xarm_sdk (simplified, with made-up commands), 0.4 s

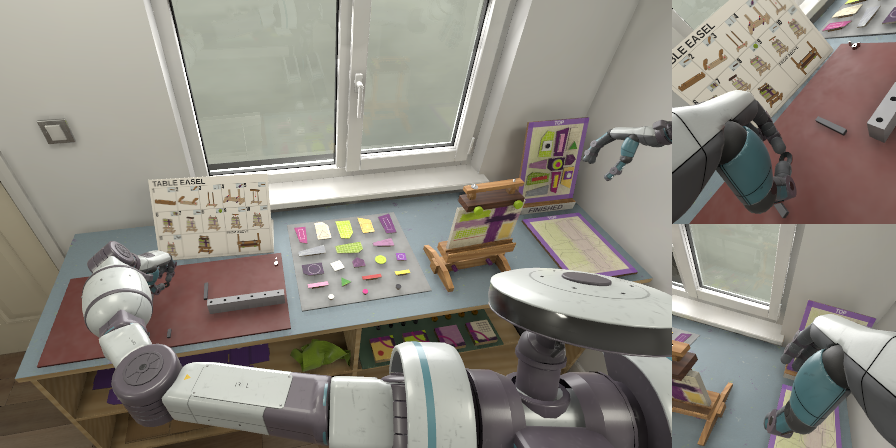R 849 -463 436, -5 33 -94, 99 15 0, 76, tips 21 10 153, 30 106 155, 6 106 154. L 611 892 97, 0 0 -100, -97 24 0, 4, tips 24 -39 134, 27 -73 136, 9 -54 85. Base. Camera -215 347 1112, 75 0 -67, 2 -100 2
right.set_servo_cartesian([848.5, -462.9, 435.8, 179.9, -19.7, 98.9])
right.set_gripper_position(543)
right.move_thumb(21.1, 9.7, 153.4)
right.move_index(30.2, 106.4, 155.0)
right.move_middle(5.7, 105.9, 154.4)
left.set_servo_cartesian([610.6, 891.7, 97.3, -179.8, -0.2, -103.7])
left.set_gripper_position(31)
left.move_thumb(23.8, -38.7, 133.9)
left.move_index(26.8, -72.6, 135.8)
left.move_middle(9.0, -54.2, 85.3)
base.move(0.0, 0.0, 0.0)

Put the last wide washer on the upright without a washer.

right.set_servo_cartesian([848.4, -462.7, 436.0, 179.9, -19.7, 98.9])
right.move_thumb(20.9, 10.0, 153.4)
right.move_index(30.1, 106.6, 155.0)
right.move_middle(5.8, 106.1, 154.5)
left.set_servo_cartesian([616.1, 883.7, 99.7, -179.5, -0.3, -103.7])
left.set_gripper_position(0)
left.move_thumb(24.1, -41.7, 132.9)
left.move_index(26.9, -69.9, 134.7)
left.move_middle(9.0, -54.2, 85.1)
